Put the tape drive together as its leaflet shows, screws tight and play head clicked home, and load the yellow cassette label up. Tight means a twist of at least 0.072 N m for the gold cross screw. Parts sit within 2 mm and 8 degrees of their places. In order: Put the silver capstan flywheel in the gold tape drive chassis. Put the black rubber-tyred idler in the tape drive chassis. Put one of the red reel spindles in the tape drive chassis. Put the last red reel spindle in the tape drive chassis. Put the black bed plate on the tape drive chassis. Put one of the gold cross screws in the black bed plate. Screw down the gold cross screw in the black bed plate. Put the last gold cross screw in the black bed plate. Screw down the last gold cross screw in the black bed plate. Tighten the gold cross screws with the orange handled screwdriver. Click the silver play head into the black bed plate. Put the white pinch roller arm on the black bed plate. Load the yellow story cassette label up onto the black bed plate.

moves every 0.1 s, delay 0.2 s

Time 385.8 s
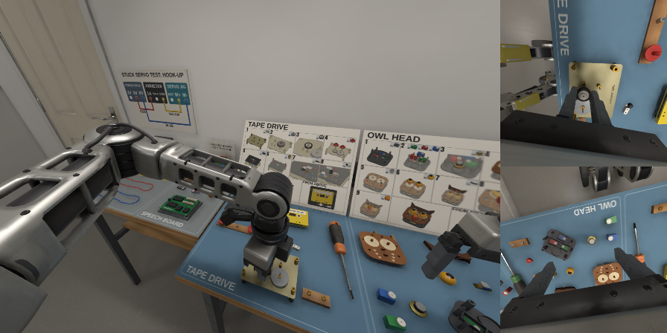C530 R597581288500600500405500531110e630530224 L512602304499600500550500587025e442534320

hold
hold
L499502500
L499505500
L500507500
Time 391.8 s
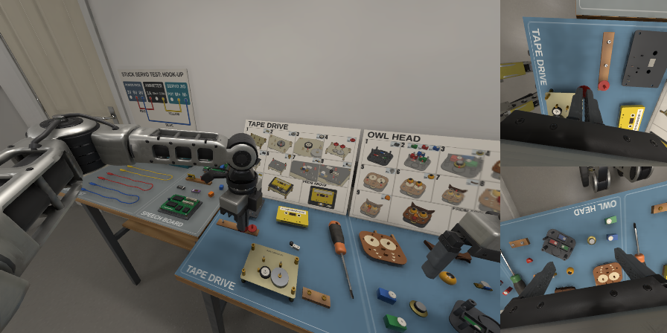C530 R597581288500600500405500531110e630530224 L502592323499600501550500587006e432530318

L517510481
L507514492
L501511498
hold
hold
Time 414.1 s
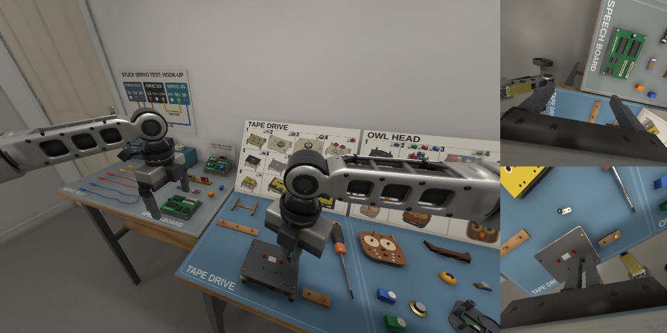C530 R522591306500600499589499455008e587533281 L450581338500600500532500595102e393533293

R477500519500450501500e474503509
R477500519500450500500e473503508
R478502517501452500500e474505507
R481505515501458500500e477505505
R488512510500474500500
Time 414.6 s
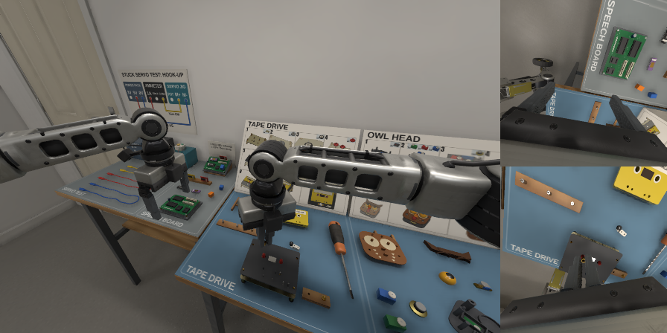C530 R509591317501600499589499546008e572535286 L450581338500600500532500595102e393533293

R495516504500489501500
R499511501
hold
hold
hold
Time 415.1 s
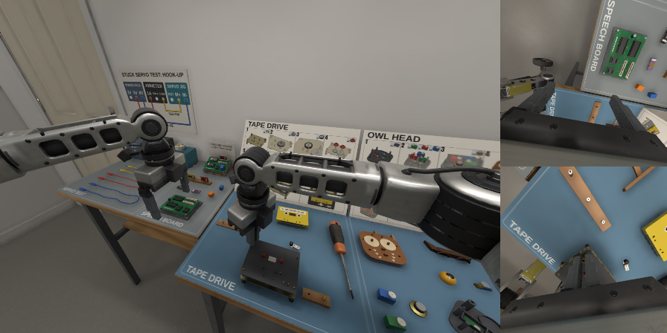C530 R505597320500600500569500572008e568538286 L450581338500600500532500595102e393533293

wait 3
R500501500
R501503499
R501503499500499499500
hold
R500500500500500500500
hold
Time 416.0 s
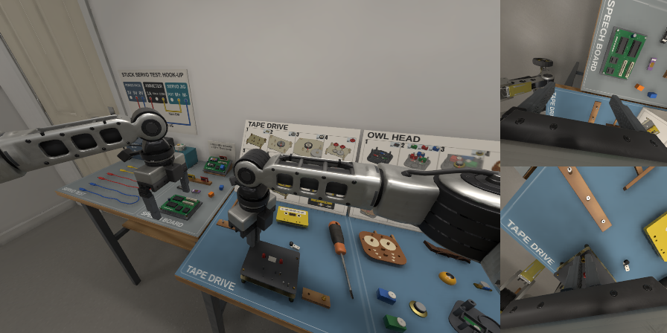C530 R505597320501600500568499573008e568538286 L450581337500600500532500595102e393533293

hold
R499501500
R500503500
R500505500
R500504500
R500502500
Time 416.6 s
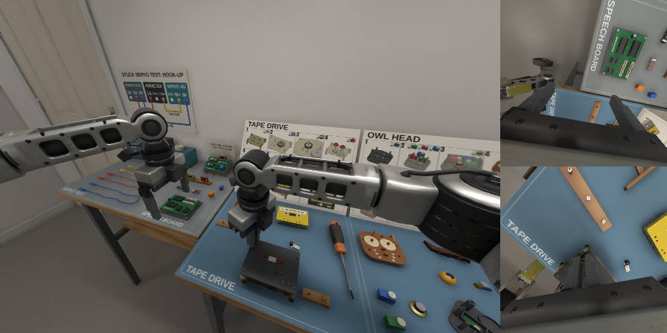C530 R505598320501600500569500573008e568539286 L450581337500600500532500595102e393533293

R500501500
hold
hold
R500500500501524500500
R500500500501549500500e500499501
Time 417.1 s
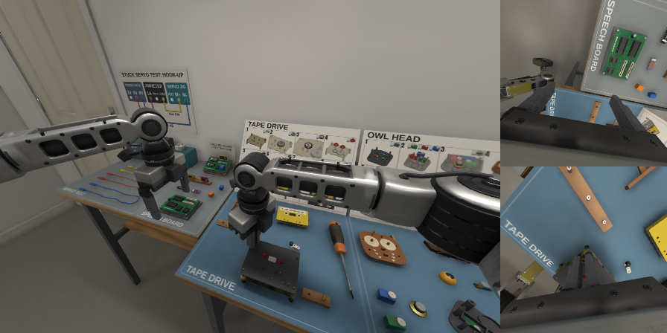C530 R505599320501600500569500573008e568539286 L450581337500600500532500595102e393533293

R500500500500558500500
R500500500500558500500e499498501
R500500500501558500500
R500500500501558500500
R500500500500558500500e500498500
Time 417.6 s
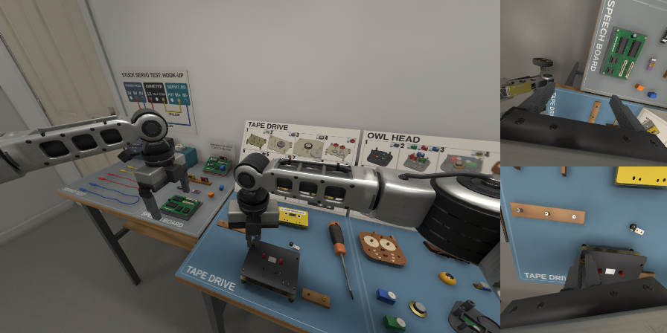C530 R505600320501600500598499480008e568539286 L450581338500600500532500595102e393533293

R500500500500558500500
R500500500501558500500
R500500500501559500500e500498500 Le501500500
R500500500500559500500
R500500500500558500500
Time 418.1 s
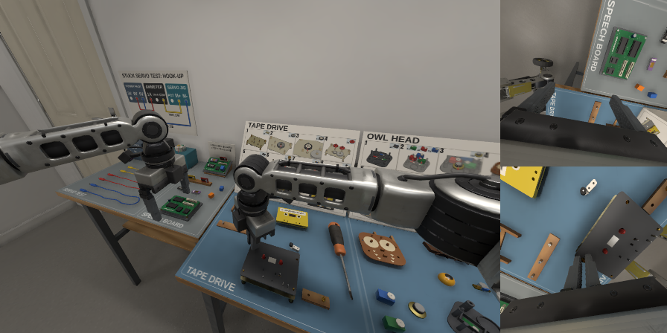C530 R505600320501600500527500404008e568538286 L450581337500600500532500595102e393532293

R500500500501558500500e500498500
R500500500501558500500
R500500500501558500500e500498500
R500500500500559501500
R500500500501559501500e500497500
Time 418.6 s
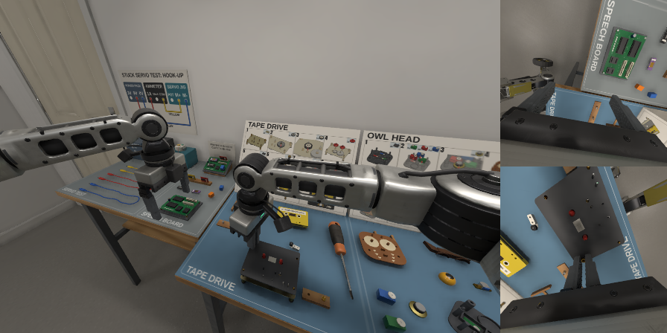C530 R505600320501600500426501432008e568538286 L450582337500600500532500595102e393532293

R500500500501558500500
R500499500500558500500
R500499500500559500500e499497500
R500500500501559500500
R500500500501558500500
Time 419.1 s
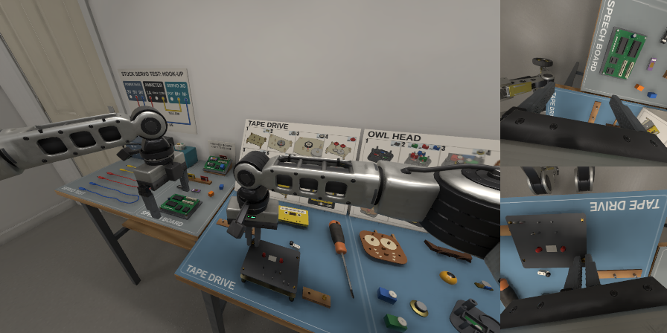C530 R505599320501600500406501535008e568536286 L450580338500600500532500595102e393531293

R500500500501558501500e501498500
R500499500501558501500
R500499500500558500500
R500500500500554500500e499497500
R500500500500534500500
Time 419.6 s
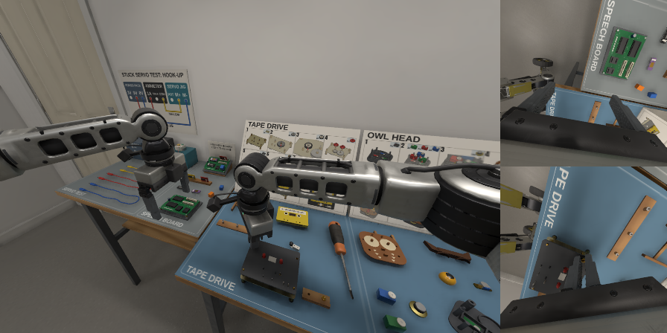C530 R505599320501600500489500599008e568536286 L450581337500600500532500595102e393532293

R500499500501512500500
hold
R500500500500500500500
R500500500500501500515
R500500500500501500506
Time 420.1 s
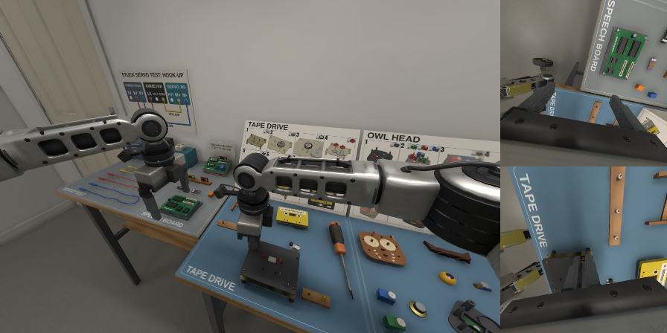C530 R505600320501600500519500598008e568535286 L450581337500600500532500595102e393532293

R500499500500496500500
R500500500500475500500
R500500500500452500500
R500500500499442500500e500502500
R500500500499441500500
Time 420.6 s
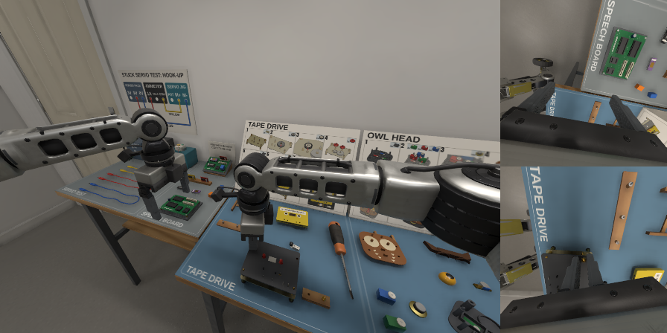C530 R505599320501600501483500599014e568536286 L450581337500600500532500595102e393532293

R500500500500441500500
R500500500500440500500e500499500
R500500500499440499500
R500500500499440499500
R500500500499440500500
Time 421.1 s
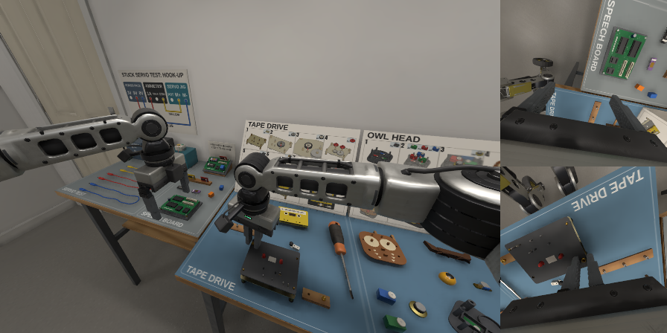C530 R505599320501600500404501527014e568536286 L450581337500600500532500595102e393532293

R500500500500441500500e501501500
R500501500500441500500
R500500500499440500500
R500500500499440500500e499499500
R500500500500441500500
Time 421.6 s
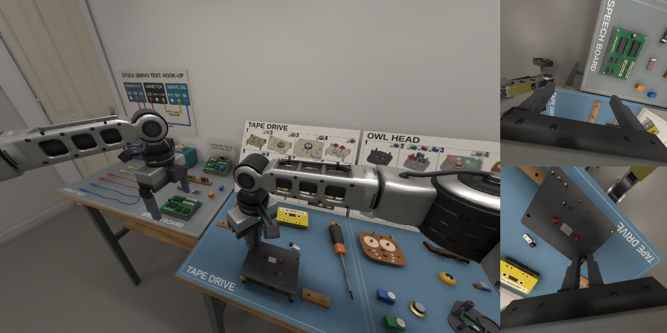C530 R505600320501600500434501425014e568539286 L450582338500600500532500595102e393532293

R500500500500441500500
R500500500499440500500
R500500500499440500500e499499500
R500500500500441500500
R500500500500441500500
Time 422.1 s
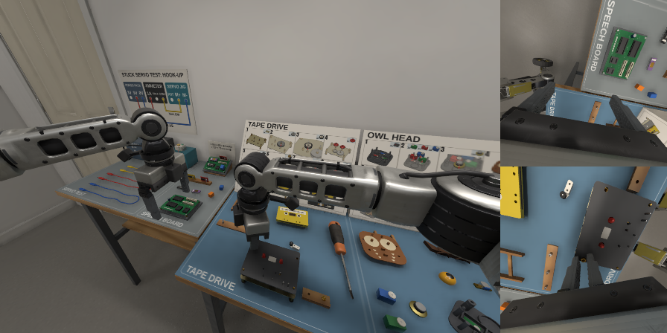C530 R505599320501600500539499408014e568538286 L450581337500600500532500595102e393532293

R500500500500440500500e500501500
R500500500500440500500
R500500500500445500486
R500500500500465500500
hold
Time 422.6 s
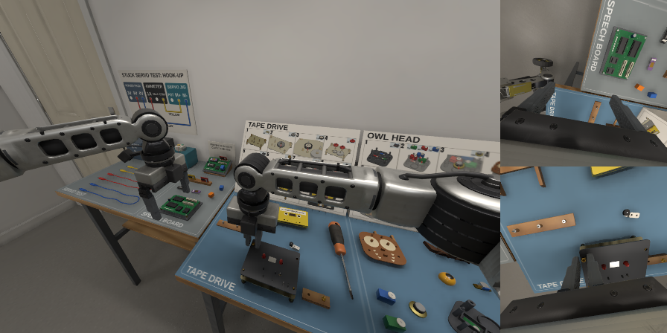C530 R505600320501600500600499492008e568540286 L450581338500600500532500595102e393532293

hold
R500500500500504500500
R500500500500525500500e499496501
R500500500500548500500
R500500500500558500500
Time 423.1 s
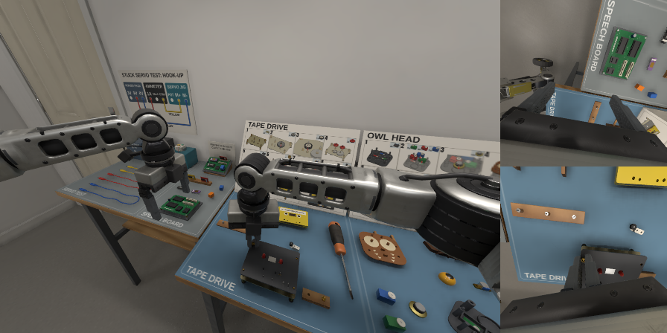C530 R505600320501600500599499488007e568539286 L450581337500600500532500595102e393532293

R500500500500559500500e500499501
R500500500501559500500
R500500500501559499500
R500500500500560500500e499498500 Le500501500
R500500500500560500500
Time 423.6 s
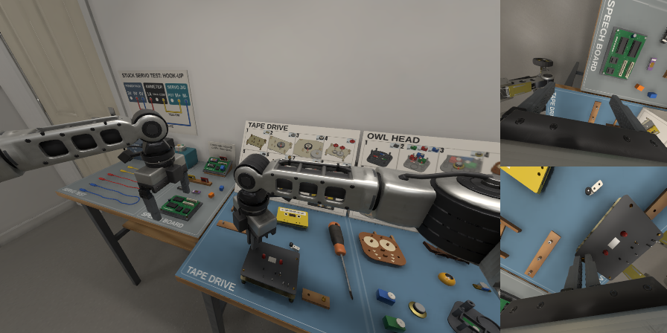C530 R505600320501600501534500406007e568539286 L450582337500600500532500595102e393532293

R500500500500560500500
R500500500501559500500e501498500 Le500501500
R500500500501559500500
R500501500501560500500e502497499
R500501499500560500500
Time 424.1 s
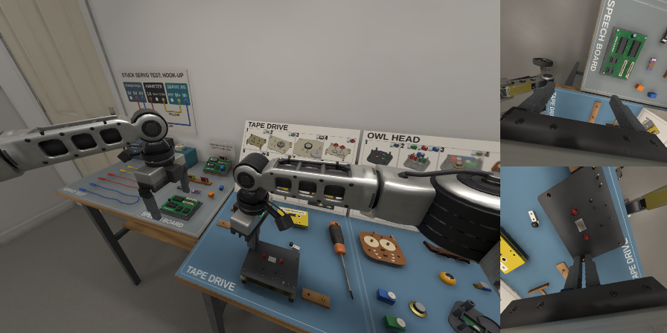C530 R505600320501600500430501429007e568538286 L450581337500600500532500595102e393532293

R500501499500559500500
R500501499501559500500e501498500 Le501500500
R500501499501560500500
R500501499500560501500
R500501499500560501500e501498500
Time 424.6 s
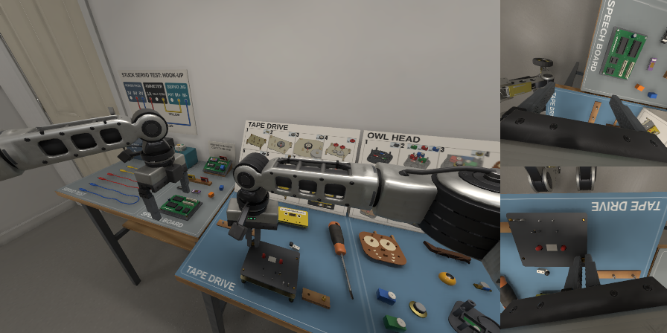C530 R505599320501600501405501533007e568536286 L450581338500600500532500595102e393531293

R500501499500559500500 Le500504501
R500501499500559500500
R500501500501560500500e500499500
R500501500501556500500
R500501500500534500500
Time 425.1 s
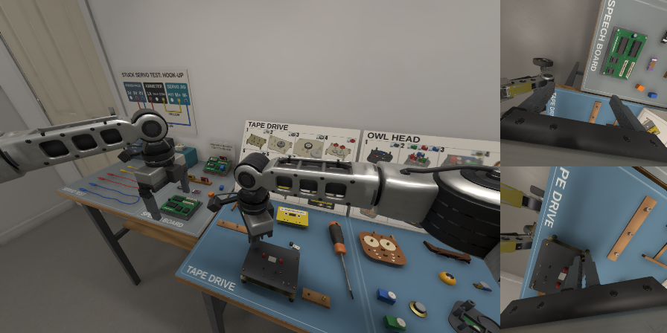C530 R505600320501600500489500599007e568536286 L450581337500600500532500595102e393533293

R500501500500512500500
hold
hold
R500501500500500500515
R500501500500500500506
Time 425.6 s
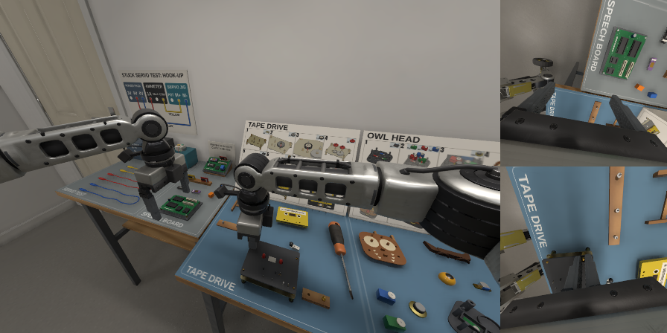C530 R505600320501600500520500598007e568536286 L450581337500600500532500595102e393533293

R500501500500499500500
hold
R500499500500495500500
R500500500500475500500e500499500
R500500500500453500500
